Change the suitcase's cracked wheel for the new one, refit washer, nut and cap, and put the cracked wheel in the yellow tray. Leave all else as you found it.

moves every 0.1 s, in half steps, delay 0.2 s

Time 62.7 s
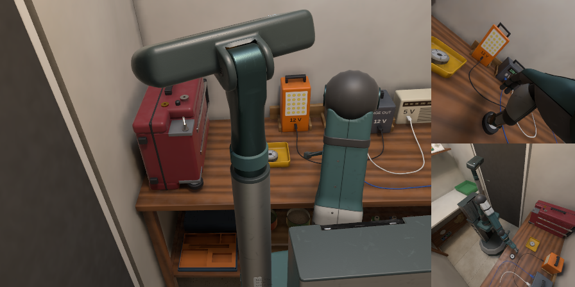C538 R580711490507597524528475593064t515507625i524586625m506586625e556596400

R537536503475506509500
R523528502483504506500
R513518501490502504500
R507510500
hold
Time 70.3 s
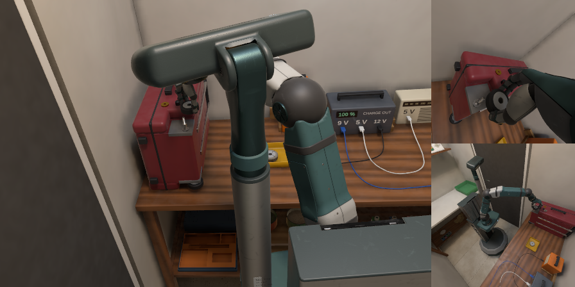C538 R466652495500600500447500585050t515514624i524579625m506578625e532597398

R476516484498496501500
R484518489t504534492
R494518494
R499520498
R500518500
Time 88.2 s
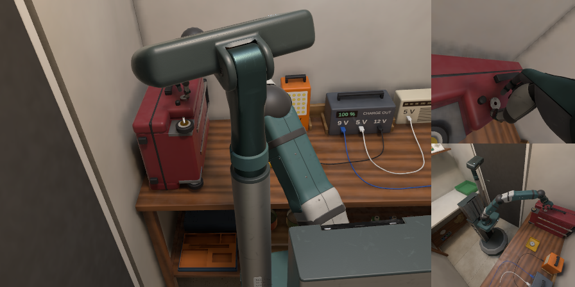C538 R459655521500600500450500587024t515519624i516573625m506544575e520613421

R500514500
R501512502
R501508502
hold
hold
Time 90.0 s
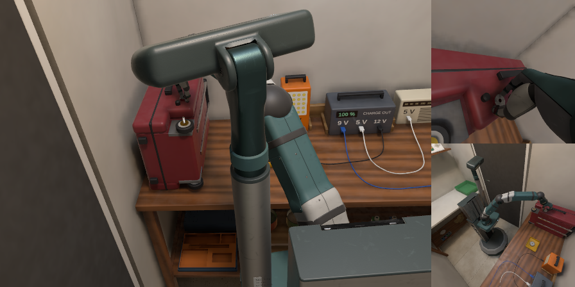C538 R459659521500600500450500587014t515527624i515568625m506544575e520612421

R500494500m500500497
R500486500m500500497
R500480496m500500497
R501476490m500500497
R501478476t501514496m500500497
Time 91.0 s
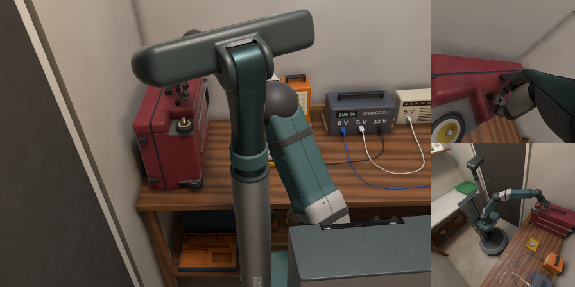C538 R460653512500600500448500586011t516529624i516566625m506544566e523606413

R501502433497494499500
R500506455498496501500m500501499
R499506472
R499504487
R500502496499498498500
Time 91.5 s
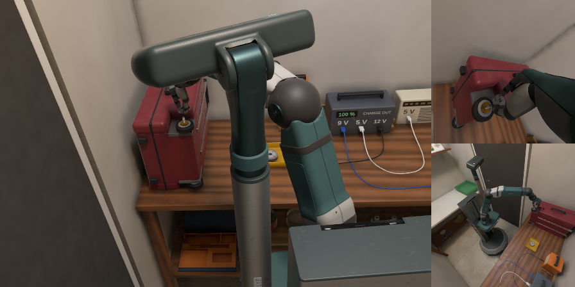C538 R461654493500600501443499583012t516529624i516566625m506544563e530597398

hold
hold
R502508499
R502516499501500502500
R503516501
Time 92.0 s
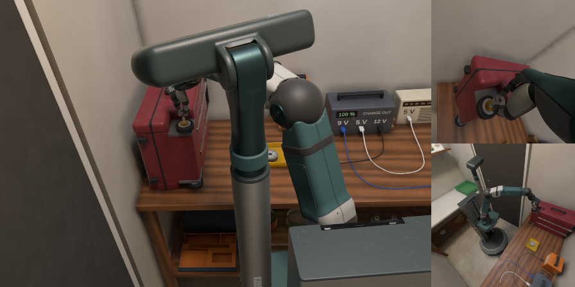C538 R461654492500600500443500582012t516529624i516566625m506545563e531597397

R503510501
R502510499
R500510500
R500510500
R500510500
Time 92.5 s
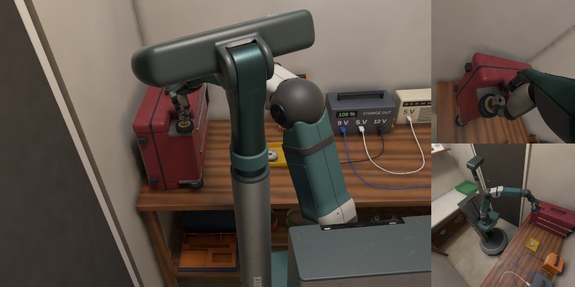C538 R461658492500600501443499582012t516529624i516566625m506545563e531597397

R500510500
R500508500
R500506500
hold
hold
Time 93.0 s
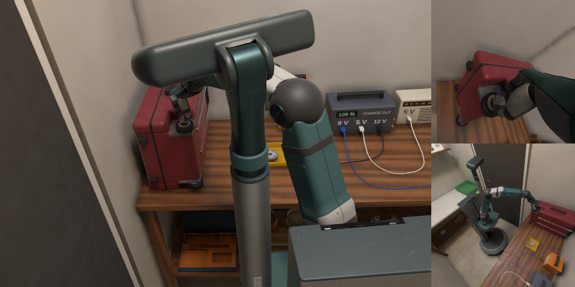C538 R461661491500600501443499582012t515529624i516566625m506545563e531597397

Rt501510498i501490498
Rt500503499i500497499
Rt500499500i500501500
Rt500497500i500503500
Rt500497500i500504500
hold
Rt500497500i500501500m500500501
Rt500497500m500499505
R499498498t500497500i500501500m500500506
R485498491500496500500t500497501i500502501m500500506
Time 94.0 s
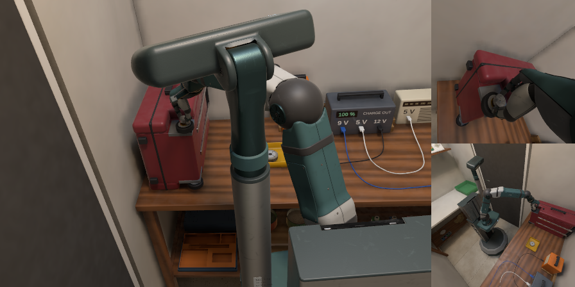C538 R461661492500600501443499582018t515525624i515571625m506545563e531597397

R476498480499494498500m500500506
R488500470497496499500m500499505
R508500467
R524498492500502500500m500500502
R532500520500506500500
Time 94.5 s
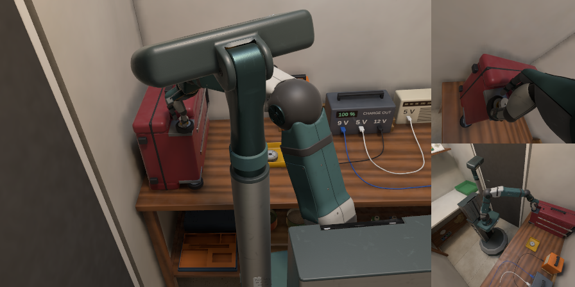C538 R458661488500600500440500580023t515521625i515573626m506544572e530597396

R542502526500510500500
R551500525500512500500
R519500542i498491499
R472502557i499491499
R456504532499496498500i500498500
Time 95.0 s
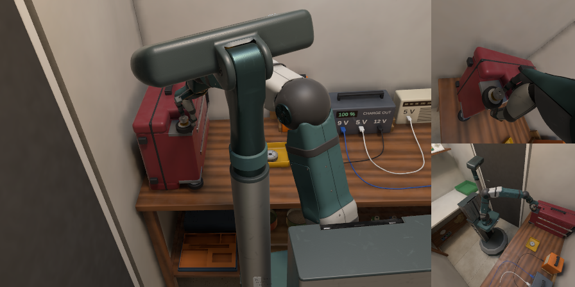C538 R466661490500600500445500584026t515521625i515579626m506544574e533596395

R462500488500492500500i500501500
R459496472501490502500
R453498478501492502500t507504500i500501500
R487500461501494502500t508509499
R531500443t505511499
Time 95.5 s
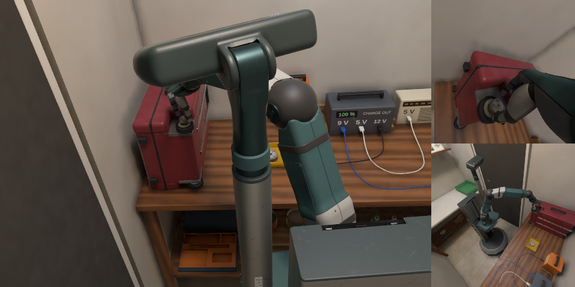C538 R458661494500600500442500581030t509514625i515573626m506544574e528599401

R546496469500504500500t501503499
R538500512498508501500t499500500
R540504527497510499500t498498500
R553502524499510498500i499496499
R521500541i499492499
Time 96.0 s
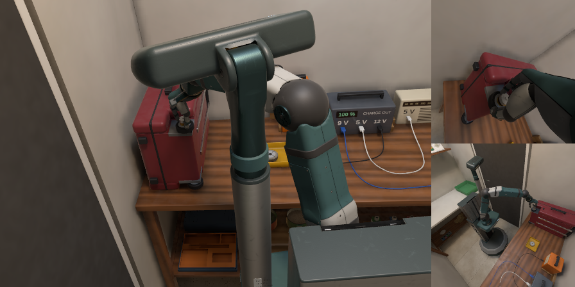C538 R461661487500600501442499581023t517522624i516576626m506544574e532596395

R473500559500502500500i500491499
R456504532500498500500i500498500
R462502488500492500500i500501500
R457496473501490502500
R453500478501492502500t506503500
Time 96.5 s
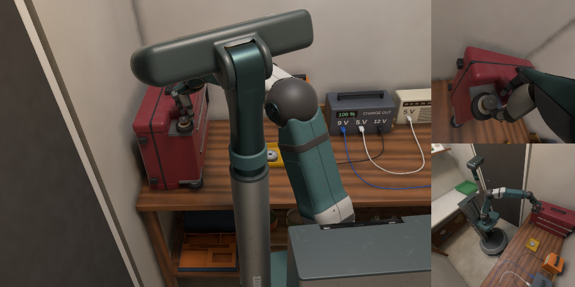C538 R461661497500600499445500584023t513520624i515571625m506544574e529599401

R487500461500494500500t508509500
R531500443500498500500t505511500
R545496470501504502500t501504500
R538500512500508500500t499500500
R540504527497510499500t498498500
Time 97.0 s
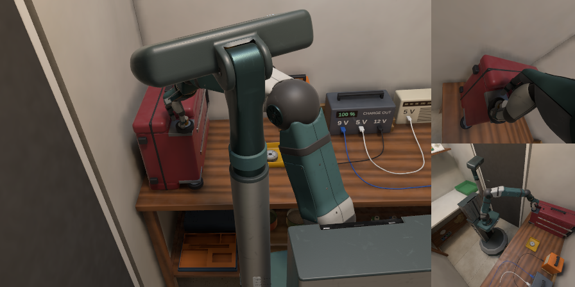C538 R458661487500600500440500580022t516521624i515573625m506544574e531596396

R553502524497510499500i499496500
R521500541i499492500
R472500557i500491500
R455504533500496500500i500498500
R462500488501492502500
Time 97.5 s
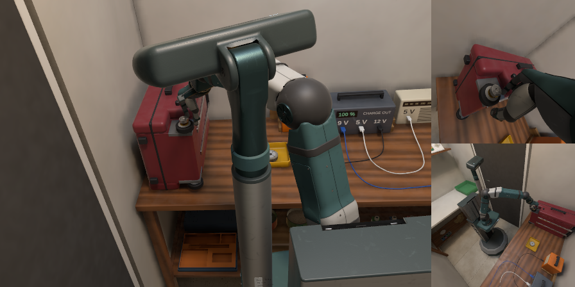C538 R466661492500600500446500584023t515521624i515574626m506544574e532596397

R459496472501490502500i500502500
R453500478500492500500t507504500
R487500464500494500500t508509500
R531500443501498502500t505510499
R545496467501504502500t501503500
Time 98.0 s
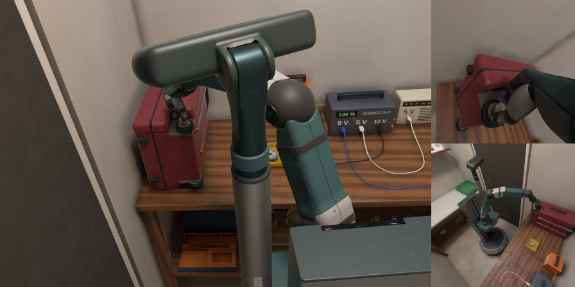C538 R455661493500600500441500581030t513514625i515573626m506544574e527599401

R540498511500508500500t499500500
R541504528499510498500t498498500
R557502519497510499500i499496499
R542500507500508500500t499499500i499492499
R515500502i500491499
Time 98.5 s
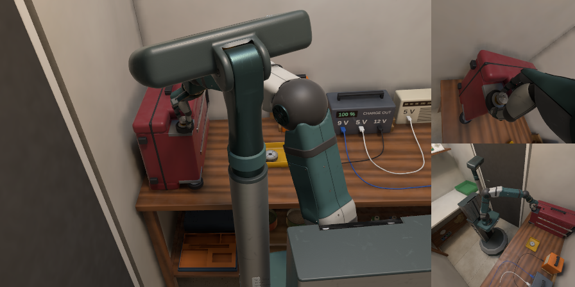C538 R463661489500600501443499582025t516522624i516580626m506544574e533596395

Ri500498500
R501498502499500498500
Ri500501500
Ri500501500
R497502507
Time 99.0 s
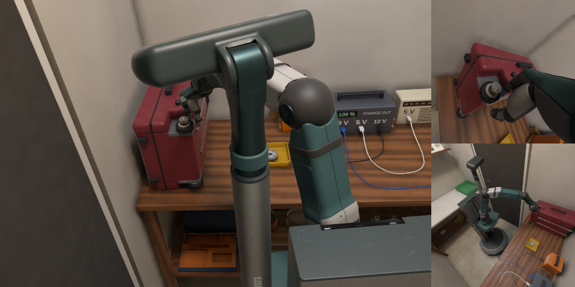C538 R468661490500600500446500584022t515520624i515572625m506544574e534595394

R478502533500500500500
R457502555500498500500
R452502530500496500500
R461500487501492502500
R459496472501490502500
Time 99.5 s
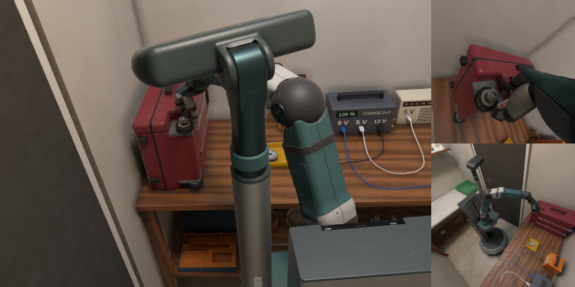C538 R463661496500600500446500584023t515521624i515573625m506544574e530598400

R453498478501492502500t507504500
R486500462501494502500t508508500
R531500443500498500500t505511499
R546496469500504500500t501504500
R540498511500508500500t499500500
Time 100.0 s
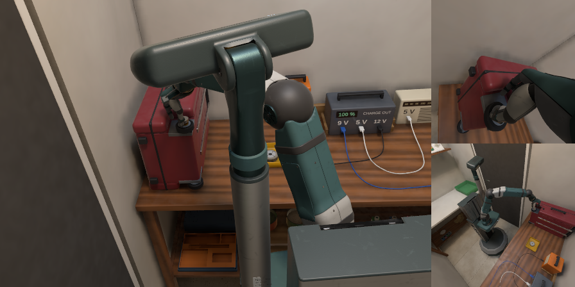C538 R455662491500600500440500580025t515519625i515573625m506544574e528598399

R542504526497510499500
R553502524498512501500
R518500541i499491499
R472500557500500500500i500492499
R457504534499496498500i500498500
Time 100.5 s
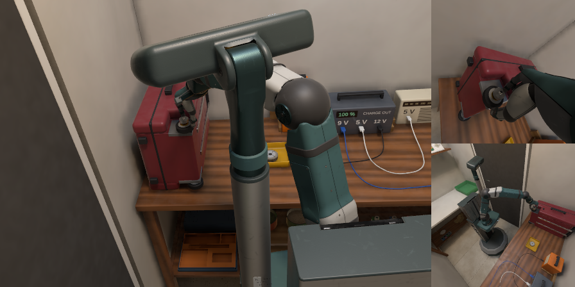C538 R466661490499600500445500584025t516521624i515578626m506544574e533596395

R462502488500492500500i500501500
R457496473503490501500
R453498478501490502500t506503500
R487500461t508509500
R531500443t505511499
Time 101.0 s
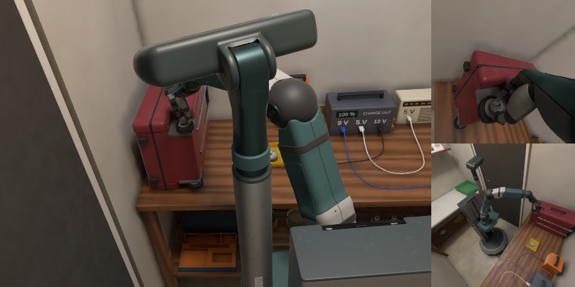C538 R458661494500600500442500581030t509514624i515573625m506544574e528599401

R546496469500504500500t501504499
R540500511500508500500t499500500
R540504527499510498500
R551502525499510498500i499496500
R519500542t499499500i499491500
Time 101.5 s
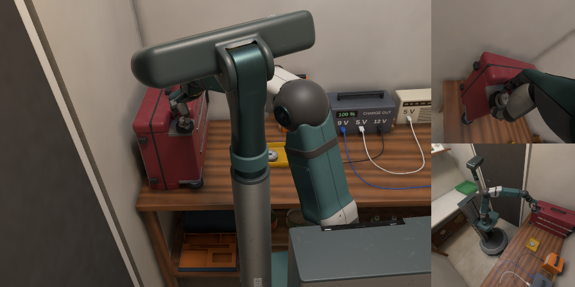C538 R461661487499600501442499581023t517523624i516577625m506544574e532596394

R472500557i500491500
R456504532499496498500i500498500
R462502488500492500500
R457496473501492502500i500502500
R453498478501492502500t506503500
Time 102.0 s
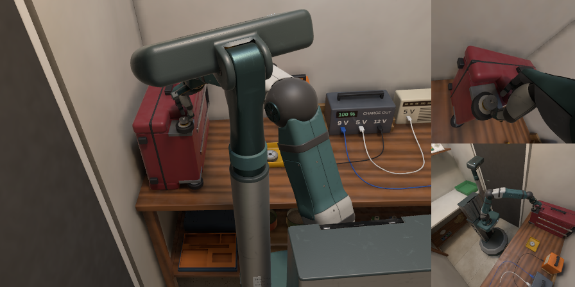C538 R461662497501600499445501583023t513519624i515571626m506544574e529599402

R487500461t508509500i500501500
R531500443t505511500
R546496469500504500500t501504500
R538500512500508500500t499500500
R540504527499510498500t498498500
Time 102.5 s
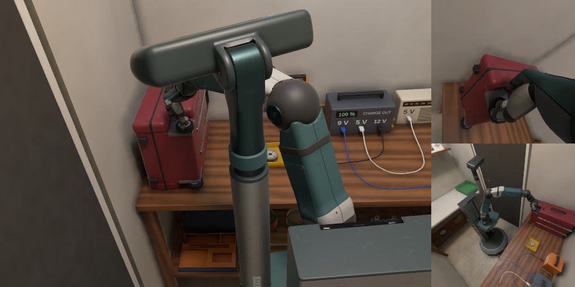C538 R458662487500600500440500580022t516521624i515573626m506544574e531596396

R553502524499510498500i499496499
R519500542i499491499
R472500557i500491499
R456504532500496500500i500498500
R462500488500492500500i500501500
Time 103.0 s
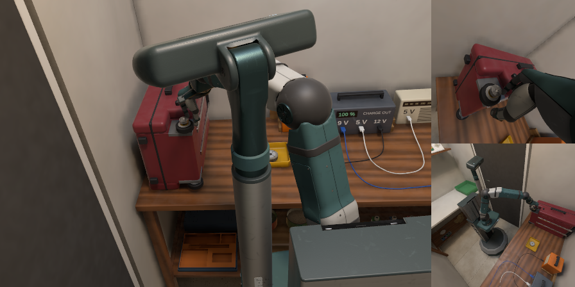C538 R466661492500600500446499584023t515521624i515574625m506544574e532596397

R457496473501492502500
R453500478501492502500t506503500
R487500461t508509499
R531500443t505511499
R546496469500504500500t501503500
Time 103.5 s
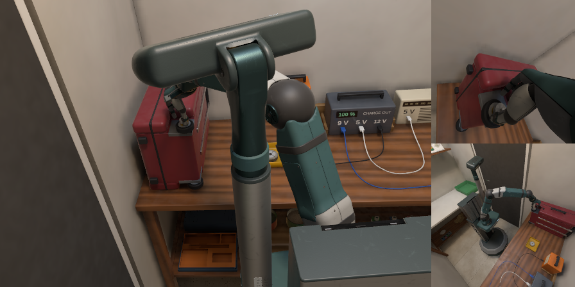C538 R455662493500600500441500581030t513513625i515573625m506544574e527599401

R540500511500508500500t499500500
R540504527499510498500t498498500
R555502520499510498500i499496500
R543500509i499491499
R518500503i500490499
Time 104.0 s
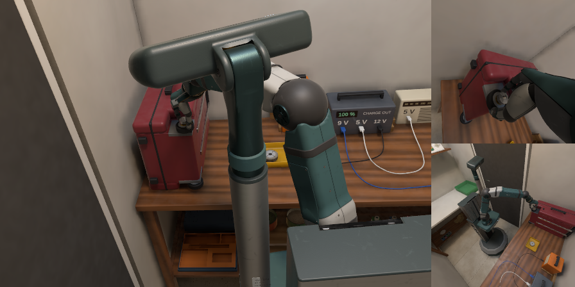C538 R463662489499600501443499582025t516522624i516580626m506544574e533596395

R504500502i500497500
R501500502i500501500
R496500505
R476500534i500501500
R457500555
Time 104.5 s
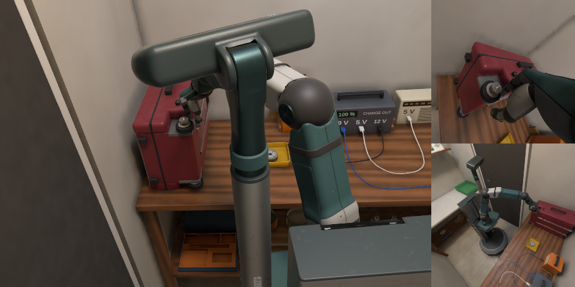C538 R468662490500600500446500584022t515521624i515572625m506544574e534595394

R454502529500496500500
R461500487500492500500
R458496474501492502500
R453500478501492502500t507503501
R487500461t508509500
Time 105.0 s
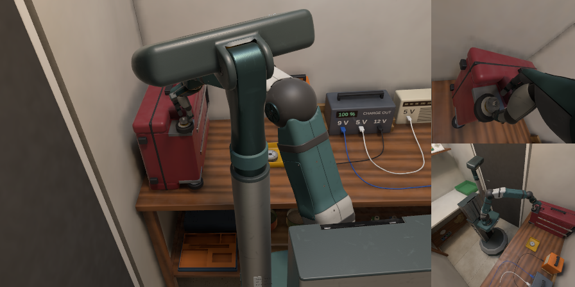C538 R460662495500600500443501582025t509518624i515573625m506544574e528599401

R531500443t505511500
R545496467500504500500t501504500
R540500511500508500500t499500500
R541504528499510498500
R554502523499510498500
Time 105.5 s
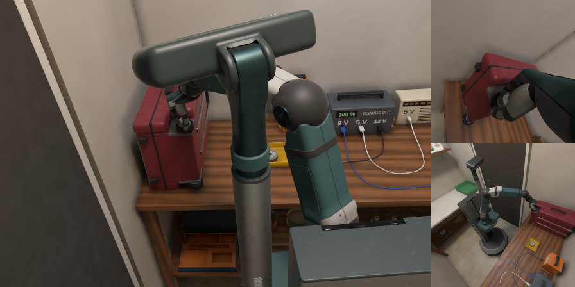C538 R460661486499600501441499581021t517523624i515574625m506544574e532596394

R531500528t499499500i499491499
R492500533i500491499
R471502518500498500500i500498500
R469498491500494500500
R478496483i500501500
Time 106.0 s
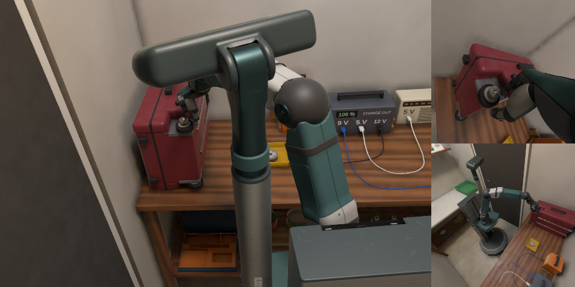C538 R465662493500600500446500584022t515521624i515572625m506544574e532597397

R487500491500498500500
hold
hold
hold
hold
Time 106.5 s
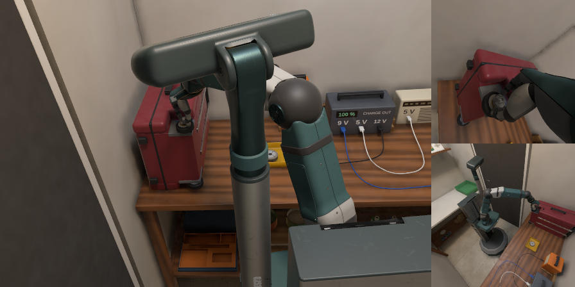C538 R461662491500600500443500582022t515521625i515572625m506544574e530597398

R500500500t500505500i500496500
hold
Rt500505500
Rt500505500i500496500
Rt500505500i500496500
Rt500501500i500501500
Rt501516495i502486496m500500499
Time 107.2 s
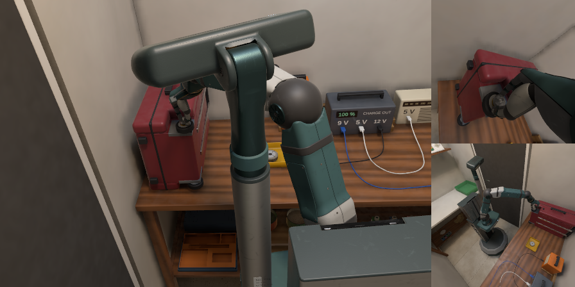C538 R461662491500600500443500582015t515526625i515568625m506544574e530597398

Rt503531488i505471489m500500497
Rt505541480i507461481
Rm500500497
R498500501498506504500t506540480m500500497
R502500503495516510500t508540480m500500497
R506500506491524515500m500500497
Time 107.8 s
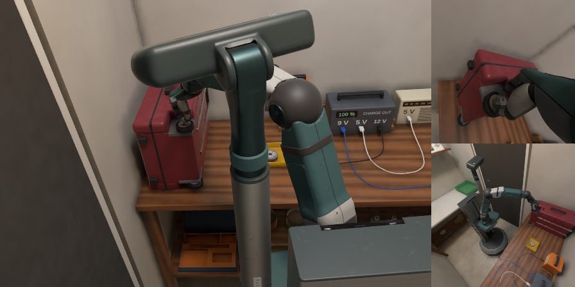C538 R460662491500600500443500582010t513529624i517565625m506544571e530597398

R507500507490528518500t510540480m500500497
R509500506491530520500
R508500505494530520500t511540480m500500497
R508500505494528520500
R510500505494528520500m500500497
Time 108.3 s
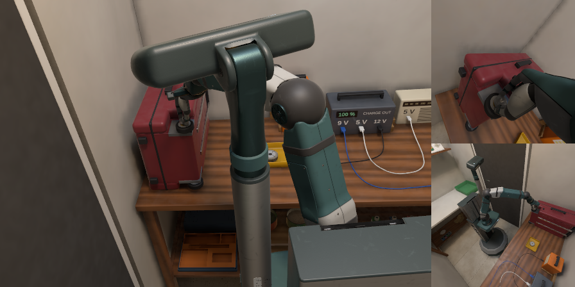C538 R460662491484599494464500593011t511529624i516565625m507544566e531597397

R514498503494522518500
R512498504498512508500
Rm500501499
hold
hold
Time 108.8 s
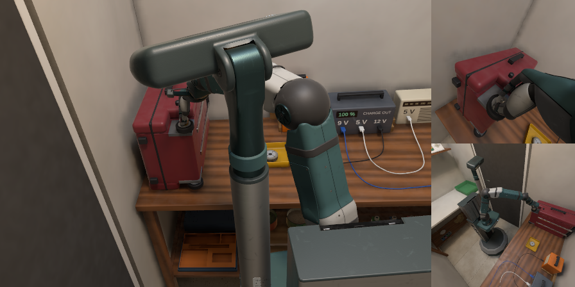C538 R460662491470595494479500598008t517531624i516564624m507545563e533596395

Rt502521493i502481493
Rt499500500i500499500m500499500
Rt500498500i500502500
Rt500497499i500504500
R506500501t499492499i500507500m500500503
Rt497493500i499508500m500499506
Ri499505500m500501507
Rt498499500i499500500m500500506
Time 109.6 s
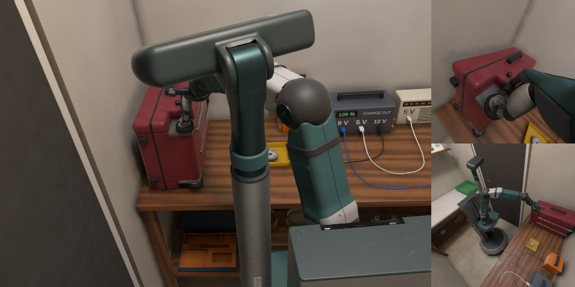C538 R461662492470595494480500598016t518525624i516569625m507544563e533596395

R502494499t499501500m500500506
R502482499
R500474500
R500474500
R498474508502496496500
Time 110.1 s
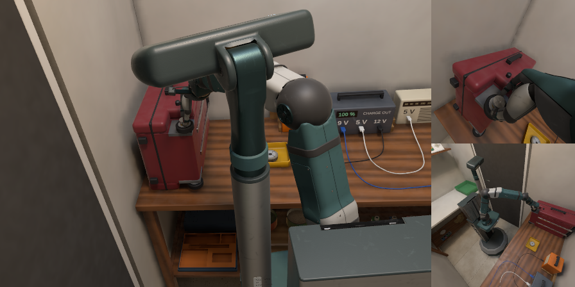C538 R461660492470595494480500598022t515521624i515572625m507543573e534595394

R494476520505488490500
R485480540507480484500
R479486560506476480500
R476492571508474479500
R475494572509474480500
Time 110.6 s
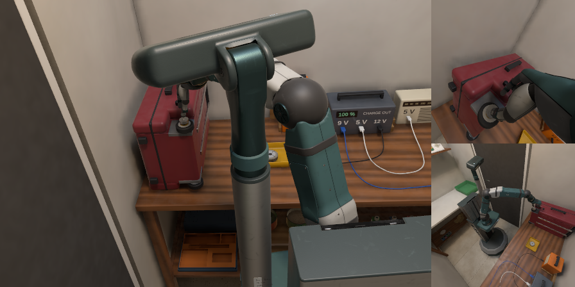C538 R460654496477597495472498596022t515521624i515572625m507543574e531597398

R479498560510476482500
R484504543508478483500
R491504527504484488500
R496502512503492493500
R498502504502496499500
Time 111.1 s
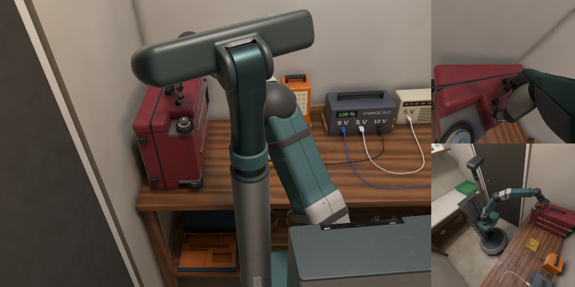C538 R455653513497600499450499587022t515521624i515572625m507543574e521608415

R500500500
hold
R500500500500500500500
hold
hold
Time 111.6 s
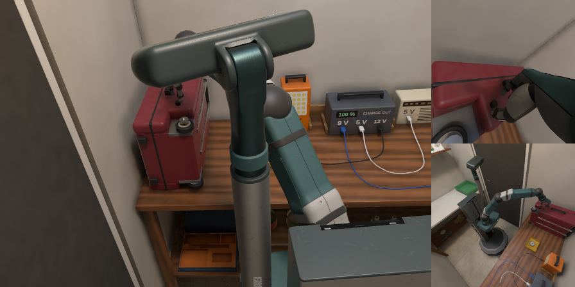C538 R454653515500600500447500585022t515521624i515572625m507543574e520610417

hold
R500508500t500504500i500497500
R501516502
R501518502i500497500
R500514500t501508498i501491498m500500499
R500512500t500501500i500499500m500500501
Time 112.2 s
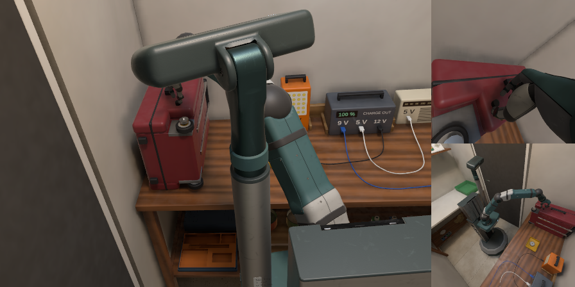C538 R454656515500600500447500585017t515524624i515570625m507543574e520610417

R500512500t501513497i501488497m500500499
Rt499496501i499504501m500500501
Rt501510498i501490498m500500499
Rt499492502i499507502m500500501
Rt499495501i499505501
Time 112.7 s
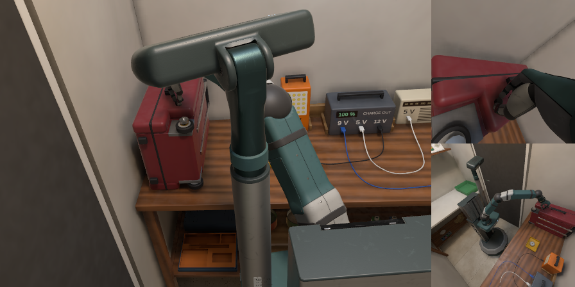C538 R454659515500600500447500585008t516531623i516564624m507543574e520610417

Rt499492502i499508502
Rt500501501i500499501
Rt500505500i500495500
R503500501t500508500i500493500
Rt500506500i500493500
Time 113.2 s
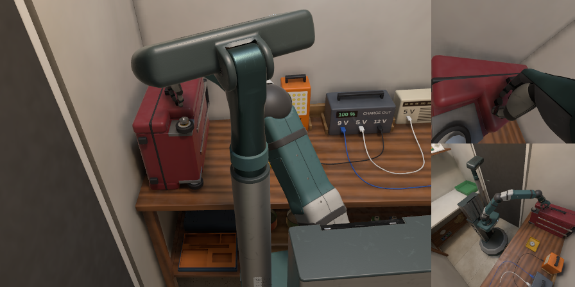C538 R454658515500600500447500585014t515526625i515568626m507543574e520610417

Rt500505500i500494500
Rt500503500i500497500
Rt500504498i501494498
Rt501508497i502491497m500500497
Rt501511496i502488496
